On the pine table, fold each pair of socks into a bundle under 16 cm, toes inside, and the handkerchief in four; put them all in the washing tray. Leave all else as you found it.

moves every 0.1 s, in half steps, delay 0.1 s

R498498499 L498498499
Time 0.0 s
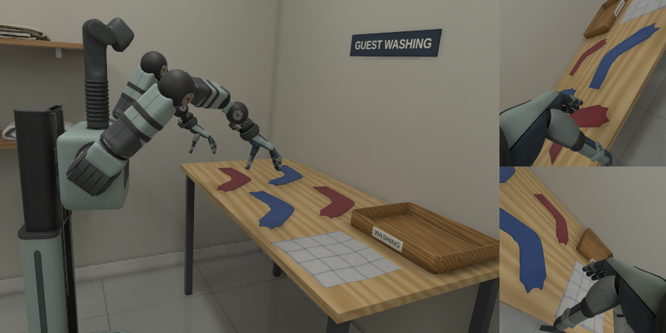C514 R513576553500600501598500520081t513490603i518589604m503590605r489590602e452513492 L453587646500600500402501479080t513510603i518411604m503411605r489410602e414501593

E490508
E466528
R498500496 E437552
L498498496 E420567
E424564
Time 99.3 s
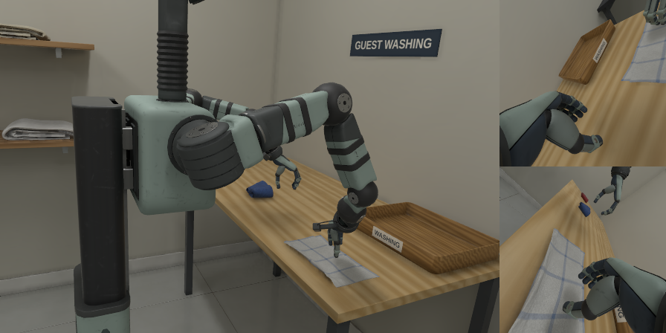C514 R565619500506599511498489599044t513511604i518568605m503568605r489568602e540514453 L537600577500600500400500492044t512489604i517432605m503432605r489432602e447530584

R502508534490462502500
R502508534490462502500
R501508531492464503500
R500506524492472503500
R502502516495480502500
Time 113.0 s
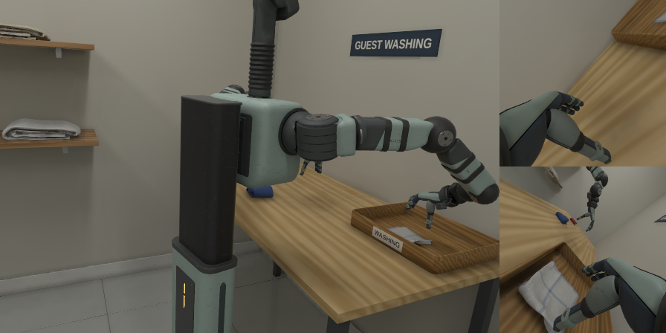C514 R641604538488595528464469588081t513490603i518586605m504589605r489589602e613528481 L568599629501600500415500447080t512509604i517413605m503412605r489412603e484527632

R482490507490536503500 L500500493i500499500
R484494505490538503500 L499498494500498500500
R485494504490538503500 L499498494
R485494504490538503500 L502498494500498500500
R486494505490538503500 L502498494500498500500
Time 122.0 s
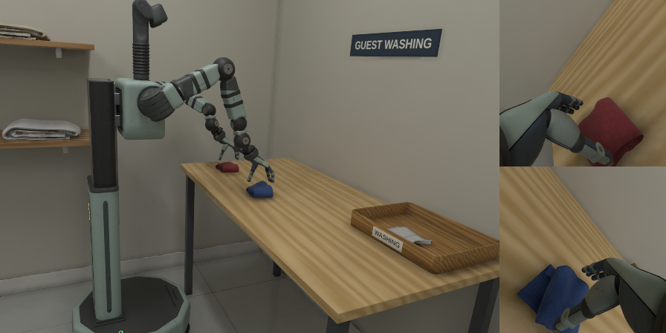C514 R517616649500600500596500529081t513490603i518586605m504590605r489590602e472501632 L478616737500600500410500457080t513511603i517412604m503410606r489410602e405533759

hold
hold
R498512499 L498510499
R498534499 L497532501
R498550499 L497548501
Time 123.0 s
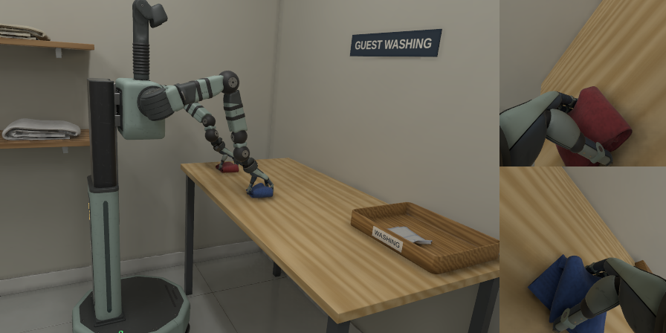C514 R517630649500600500596500529081t513489603i518586605m504590605r489590602e476514634 L478630737500600500410499457080t513511603i517412604m503410606r489410602e408540758

R498508499 L497508496
hold
Rt500501500 L498504499
R498504499 Lm501501500
Rm499500501 L498506499
hold
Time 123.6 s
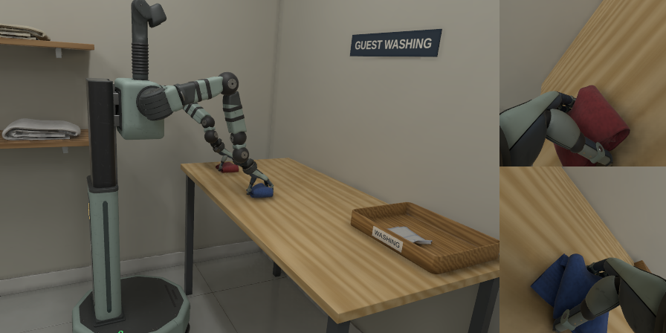C514 R517630649501600501596499529081t513489603i518587605m504589605r489590602e477515635 L479631737501600500410501457080t513511603i517412604m503410605r489410602e408541757

hold
Rt500507502i500499500m500498501r500498500 Lt499494501i500502500m500503500r500503500
R499504497t500511501i500495500m500494500r500495500 L499504497t499490502i500505501m500507501r500506500
R501504498t500513501i500493500m500491500r500492500 Lt500488501i500508501m500510501r500509500
Rt500512500i500493499m500488500r500490500 L499502497t500488501i500508500m500513501r500510500
Rt500512500i500494499m500487501r500489500 L496504498t500489500m500513501r500511500
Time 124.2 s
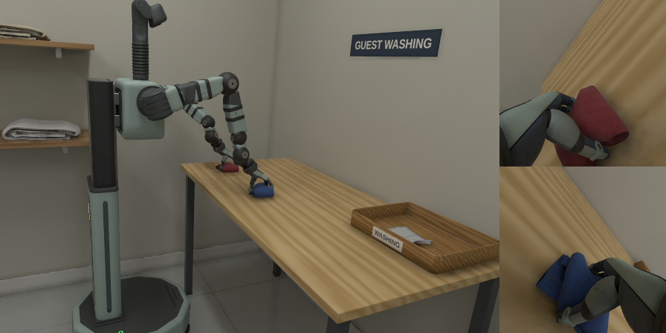C514 R518630649501600501596499529072t513499604i517581607m503587605r489585602e477515635 L479631737501600500410501457074t512503605i517419607m503413605r489417602e408541757

R496504498t500513500i500492499m500487500r500489500 L496504498t500489499i501504498m500513500r500511500
Rt500513500i500491500m500487500r500489500 Lt500489500i501506499m500512500r500511500
R498504499t500513500i500490500m500488500r500489500 L498504499t500488500i500508500m500512500r500511500
R501504498499500502500i500489500m500489500r500489500 L500504500t500488500i500510500m500512500r500511500
Rt500510500i500488500m500489500r500489500 Li500511500m500512500r500511500
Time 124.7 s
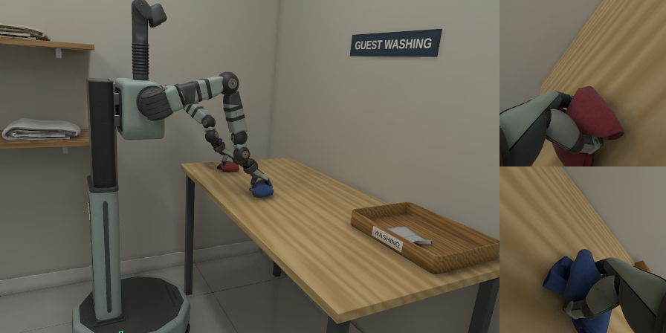C514 R518630649500600501596499529044t513513605i517570605m503569605r489568602e477515634 L479631737500600500410500457048t512490605i518428605m503430605r489434602e408541757

Rt500510500i500488500m500489500r500489500 L499504502t500490500i500511500m500512500
R499504497t500507500r500497500 L499504502t500490500i500512500m500507500
R501506498t501516496i500491498m500496499r500496500 Lt500496500i500512500m500505500r500504500
Rt503533487i500483494m500492497r500495500 L498504499t500494499i500507499m500504500
Rt505541478i499478491m501489495 Lt500496499i500503499m500501500r500503500
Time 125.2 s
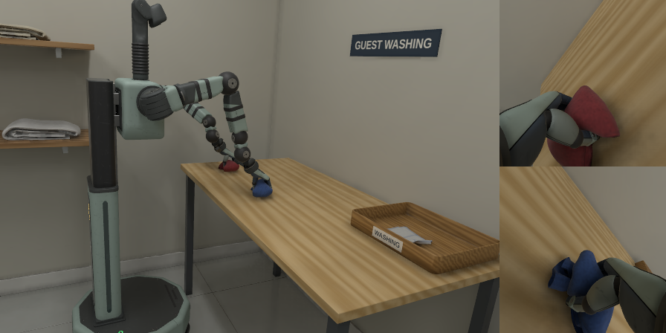C514 R518630649500600500596500529022t513521605i517556605m503556605r489557603e477515634 L480630738500600500410500457025t512481605i518442606m503444605r489445602e409541757

R498502499t504531482m501490496r500495499 Lt502481495i499511497m500504498r500504500
Lt504468487i499518494m501508496
R497498496m500490497 L496500498t505461479i499523490m501511495
R497476496502498496500t505528484i502481493r501496500 L496478498501502498500t505467481m501511496r500502500
R497450496503496493500t506529483i503480492m500489496r501493498 L496450498503504495500
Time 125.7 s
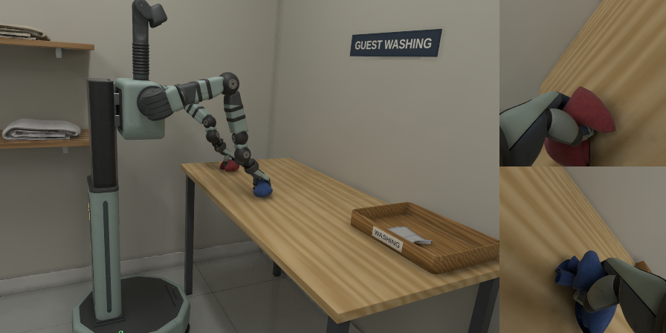C514 R518630649500600500596500529007t512534601i514552603m504553604r489554603e477515634 L480631738500600500410500457008t513469602i518448604m504448604r489449602e409541757

R500426500503494488500r501492497 L501428494504506491500t504469482i496520491m500511496r500503500
R504416502503492488500t506530482i502479492m501489496 L508420488504508491500t504468481i496521491m500512495r500504500
R514422504505492489500i498479491 L526422477502510490500
R522434504505492489500m500488495 L546428462502510490500m500512495e526476486
R528448506504494491500t503531482 L564442448504510491500t504468481i498523490r501503499e544486472
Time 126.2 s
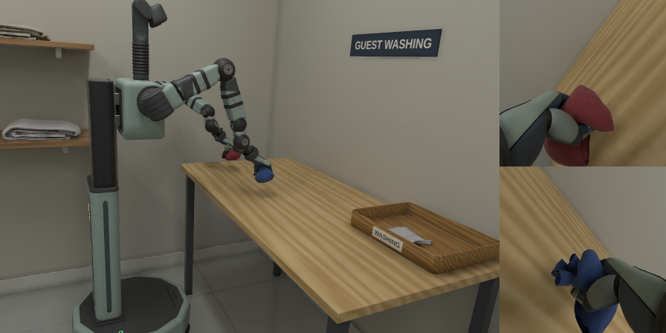C514 R520613650509599504593490534005t515533602i523550604m504552605r489551602e472501632 L483614736508600502408508463007t514468602i519448605m504449604r489451603e406531759

R529456509503494493500t503531481 L575454440505510489500i499524490
R531460510503494493500m501488495 L578460437503510488500
R532462511504494491500i494480491 L581460436504510486500t505468481i499525489m500512495r500503499
R535462510504496491500 L578462437504510486500
R537462511504496491500 L578462437504510486500t504467480
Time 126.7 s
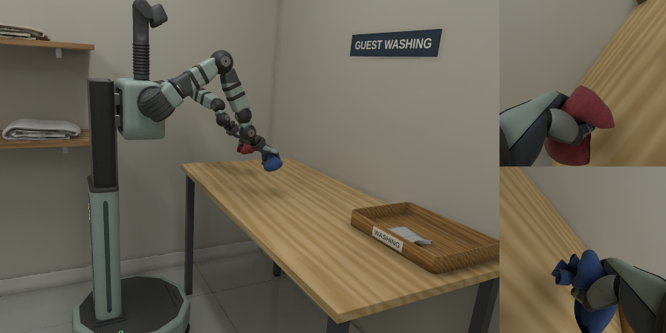C514 R529601653517598508590481539005t515534602i522551605m504552605r489551602e469495628 L503601721518598504406518472006t514468602i519448605m503450605r489452603e420528749

R534462512503494493500 L578462437503510488500m501512494r500503499e551500442
R532464511503494493500i497478490m500487494 L575464440505510489500i497525488e547506442
R527470508502496492500 L560470451504508491500m501513494
R519478507503498495500 L543476465502506492500
R506486505502498496500 L522486482
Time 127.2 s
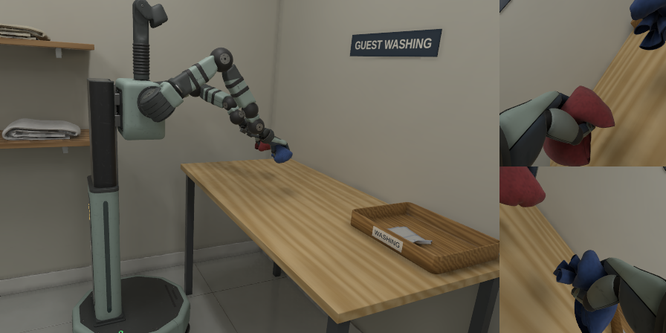C514 R539591656523597511587474543005t514534602i519552605m503552605r489551602e469493626 L524592705528596506406528481006t515467602i519447606m503450605r489453603e432527734

R499494502 Li497526488
L497498501501500498500r501503500
hold
hold
Lt503467480
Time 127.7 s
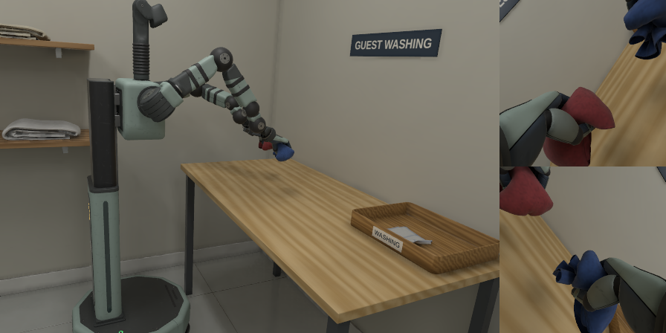C514 R540590657525596512586472543005t514534602i519552605m503552605r489551602e469493625 L527590703530595506406531483005t515467602i519447606m502451605r489454603e434527731

hold
L495500502
hold
R497498501
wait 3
B500499500
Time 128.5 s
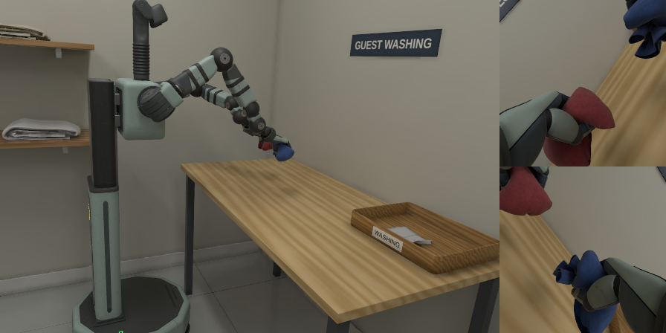C514 R540590657525596512586472543005t514534602i519552605m503552605r489551602e469493625 L527590703530595506406531483005t515467602i519447606m502451605r489454603e433527732

B501498500
B501496500
B502495500
B502493500
B502492500
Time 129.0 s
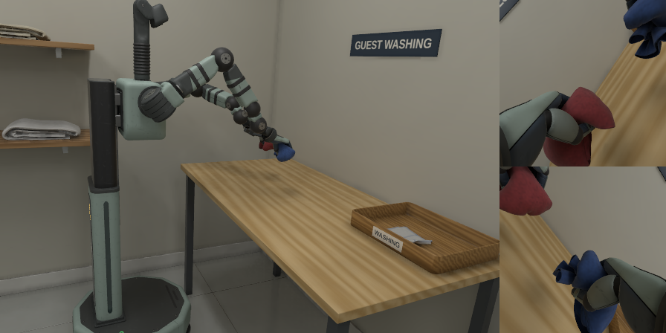C514 R541590655525596512586472543005t514534602i519552605m503552605r489551602e470493624 L528590702530595506406531483005t515467602i519447606m502451605r489454603e434527731

B502492500
R496498498 B503491500
B503490500
B503490500
B503491500
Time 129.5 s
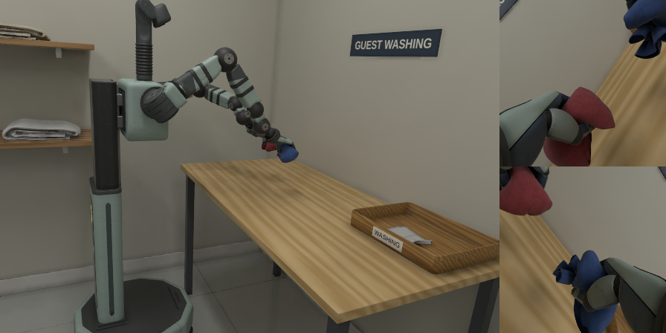C514 R544590652525596512586472543005t514534602i519552605m503552605r489551602e474493621 L531590698530595506406531483005t515467602i519447606m502451605r489454603e438527727

B503490500
B503490500
B503491499
B502492499
B502493500
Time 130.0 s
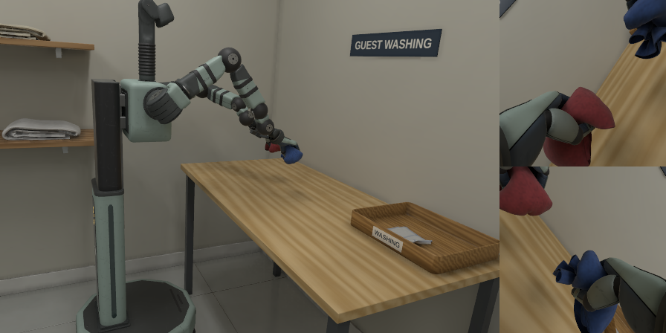C514 R548590647525596512586472543005t514534602i519552605m503552605r489551602e477493617 L535590694530595506406531483005t515467602i519447606m502451605r489454603e441527723

B502494500
B502495500
B501496500
hold
B500499500
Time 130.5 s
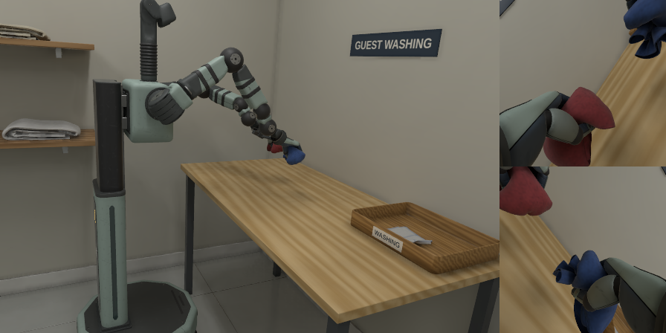C514 R550590645525596512586472543005t514534602i519552605m503552605r489551602e479493614 L537590691530595506406531483005t515467602i519447606m502451605r489454603e444527721

hold
B501498500
B501496500
B501495500
B502494500
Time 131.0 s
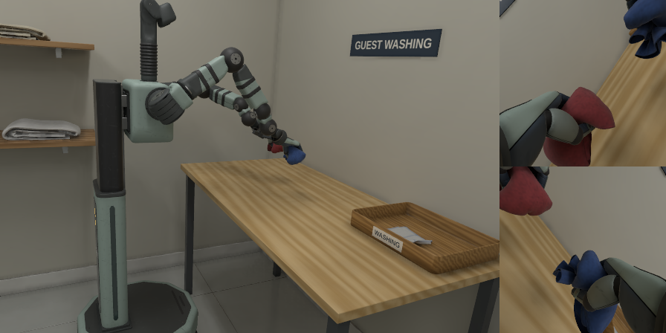C514 R550590644525596512586472543005t514534602i519552605m503552605r489551602e480493613 L538590691530595506406531483005t515467602i519447606m502451605r489454603e444527720

B502493500
B502492500
B503491500
B503490500
B503490500
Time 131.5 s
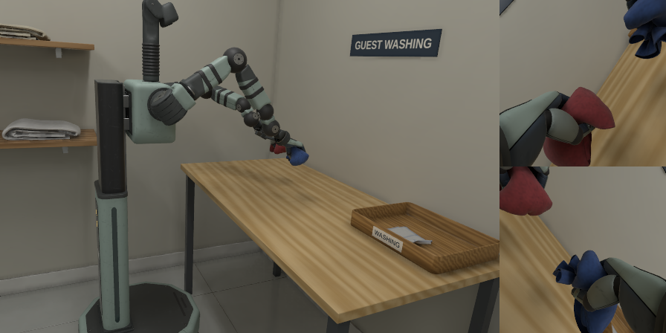C514 R553590641525596512586472543005t514534602i519552605m503552605r489551602e483493610 L541590687530595506406531483005t515467602i519447606m502451605r489454603e447527717

B503490500
B503490500
B503490500
B503491500
B502492500
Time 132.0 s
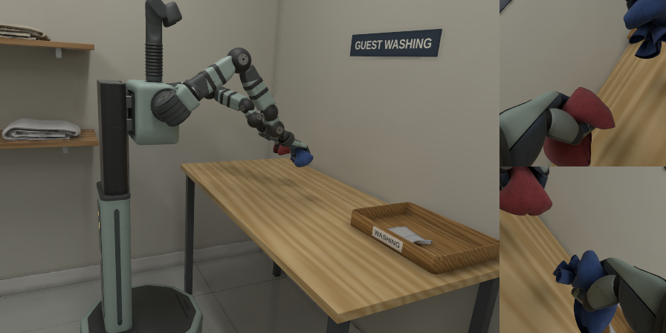C514 R557590637525596512586472543005t514534602i519552605m503552605r489551602e486493606 L545590683530595506406531483005t515467602i519447606m502451605r489454603e451527712

B502493499
B502493499
B502494500
B501496501
B501498500
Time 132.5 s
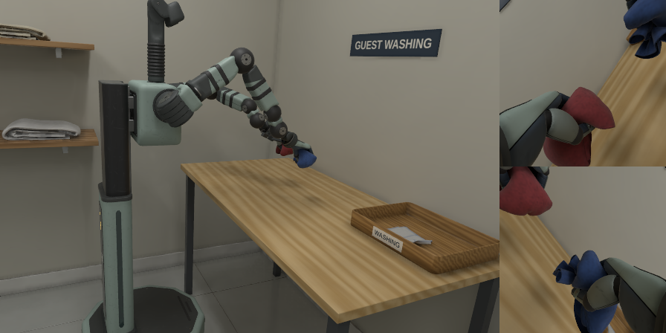C514 R560590634525596512586472543005t514534602i519552605m503552605r489551602e489493603 L547590680530595506406531483005t515467602i519447606m502451605r489454603e454527709

hold
B500499500
B500498500
B501497500
B502495500
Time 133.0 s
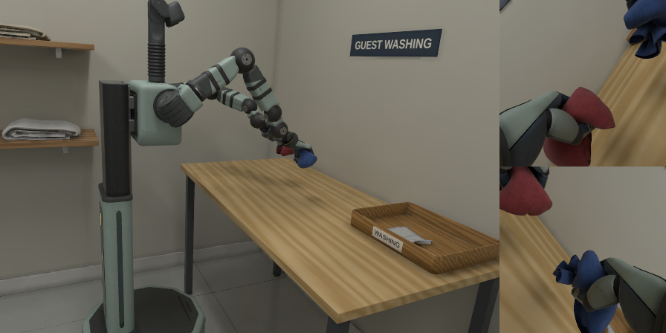C514 R560590633525596512586472543005t514534602i519552605m503552605r489551602e490493602 L547590680530595506406531483005t515467602i519447606m502451605r489454603e454527709

B502494500
B502493500
B502492500
B503491500
B503490500
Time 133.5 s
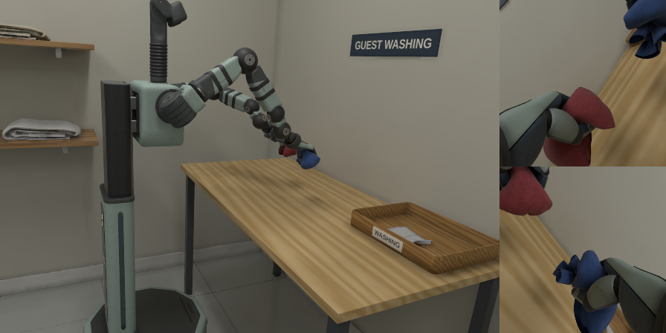C514 R563590630525596512586472543005t514534602i519552605m503552605r489551602e492493600 L550590677530595506406531483005t515467602i519447606m502451605r489454603e457527706

B503490500
L498498499 B503490500
B503490500
B503491500
B502491500
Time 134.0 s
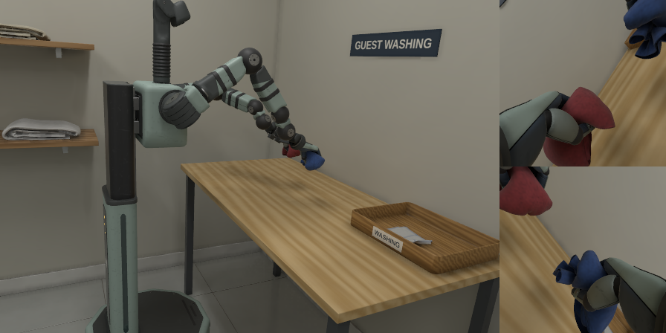C514 R567590626525596512586472543005t514534602i519552605m503552605r489551602e496493595 L554590672530595506406531483005t515467602i519447606m502451605r489454603e460527702

B502492499
B502493500
B502495500
B501496500
B501497500
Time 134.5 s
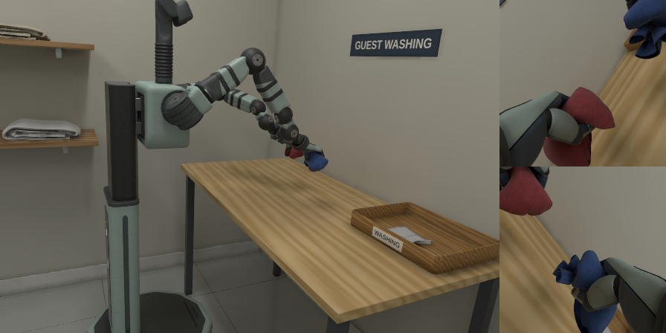C514 R569590623525596512586472543005t514534602i519552605m503552605r489551602e499493592 L557590669530595506406531483005t515467602i519447606m502451605r489454603e463527699

hold
hold
B500498500
B501497500
B502495500
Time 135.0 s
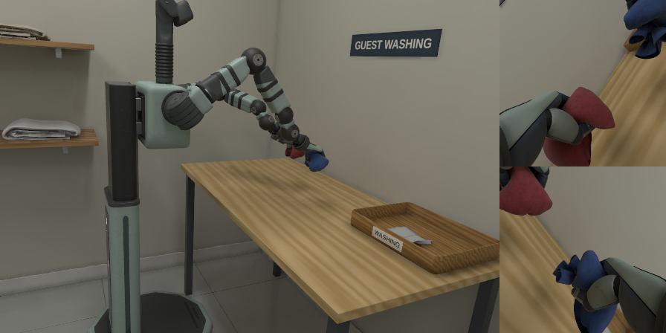C514 R570590622525596512586472543005t514534602i519552605m503552605r489551602e499493591 L557590669530595506406531483005t515467602i519447606m502451605r489454603e464527698

B502494499
B502493500
B502492500
B503491500
B503490500
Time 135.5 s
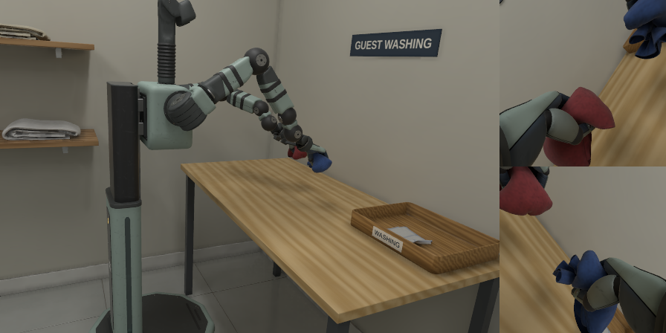C514 R572590619525596512586472543005t514534602i519552605m503552605r489551602e502493589 L560590666530595506406531483005t515467602i519447606m502451605r489454603e466527695

B503490500
B503490500
B503490500
B502491500
B502491500
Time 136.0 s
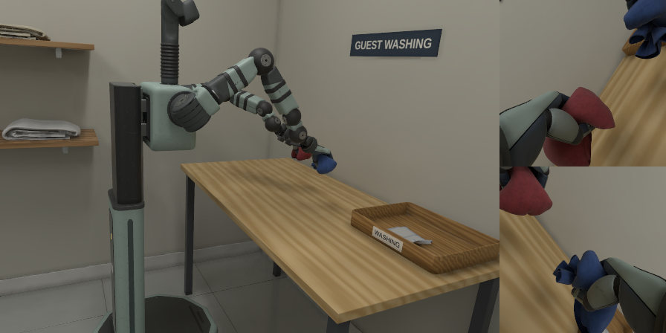C514 R576590615525596512586472543005t514534602i519552605m503552605r489551602e505493584 L564590661530595506406531483005t515467602i519447606m502451605r489454603e470527691

B502492499
B502493500
B502495500
B502496500
B501497500
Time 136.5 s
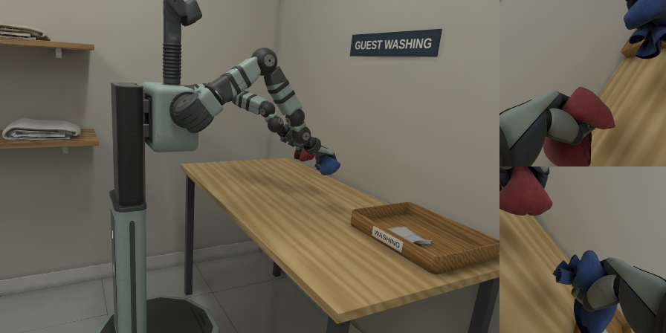C514 R579590612525596512586472543005t514534602i519552605m503552605r489551602e508493581 L566590658530595506406531483005t515467602i519447606m502451605r489454603e473527688

hold
B500499500
B501498500
B501497500
B501496500
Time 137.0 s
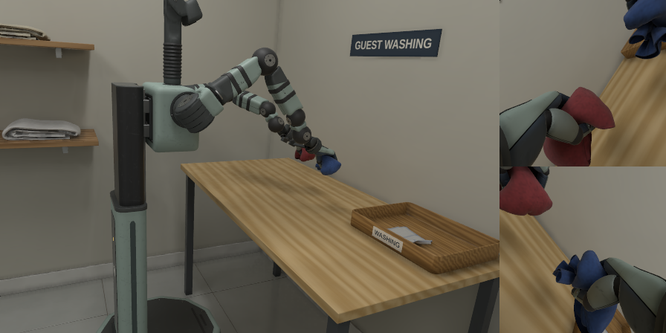C514 R579590611525596512586472543005t514534602i519552605m503552605r489551602e509493580 L567590658530595506406531483005t515467602i519447606m502451605r489454603e474527687

B502494499
B502493500
B502492500
B503491500
B503490500
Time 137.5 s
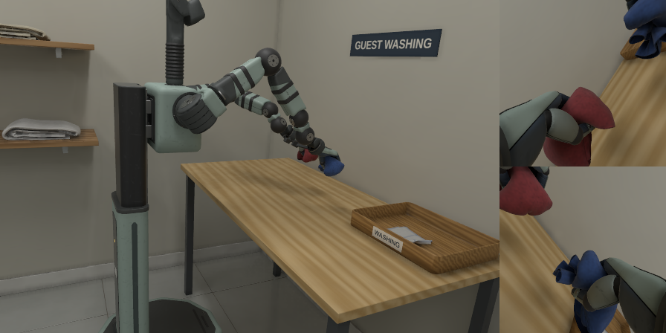C514 R582590608525596512586472543005t514534602i519552605m503552605r489551602e511493578 L569590655530595506406531483005t515467602i519447606m502451605r489454603e476527684

B503490500
B503490500
B503490500
B503491500
B503492500
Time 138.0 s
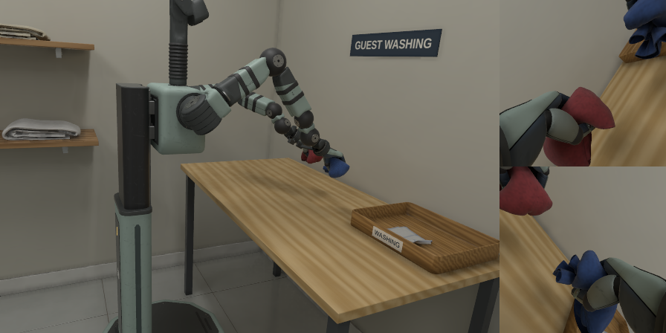C514 R586590604525596512586472543005t514534602i519552605m503552605r489551602e515493574 L573590650530595506406531483005t515467602i519447606m502451605r489454603e480527680

B502492500
B502493500
B502494500
B501495499
hold
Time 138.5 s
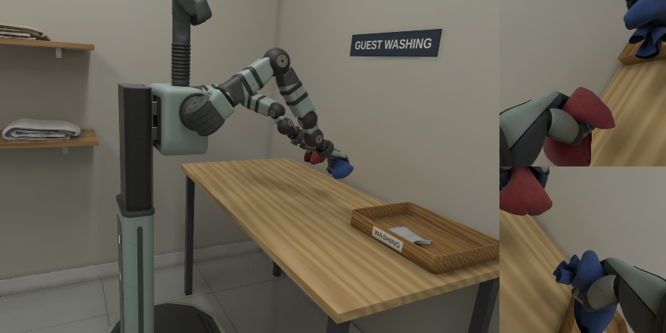C514 R588590601525596512586472543005t514534602i519552605m503552605r489551602e518493571 L576590647530595506406531483005t515467602i519447606m502451605r489454603e482527677

B500498500
hold
B501499500
B501498500
B502496500
